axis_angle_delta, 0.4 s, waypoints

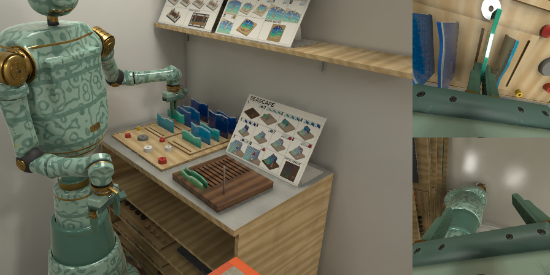R 333 -241 922, 0 0 -100, 0 -100 0, 110. L 176 621 987, 1 0 -100, -50 -87 0, 5. Base. Camera 1010 -1096 1707, -32 85 -41, 93 36 1

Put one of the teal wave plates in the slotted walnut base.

right position: 0.0 0.0 0.0
left position: 8.7 -10.5 5.4; rotation: -0.61 0.03 -0.79 0.6; gripper: 0.0
